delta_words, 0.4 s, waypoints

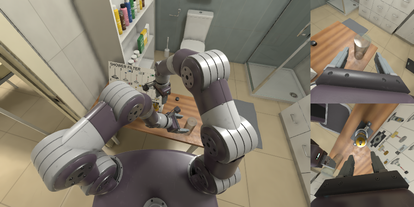R 34 593 434, 0 100 0, -54 1 84, 50. L 156 650 301, 77 61 19, 24 0 -97, 78. Base. Head 0 56. Camera 816, 0 83 56, 100 0 0

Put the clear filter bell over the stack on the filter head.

R right 114 down 75 away 70 ccw 28 L right 4 up 3 away 5 ccw 1 E500500
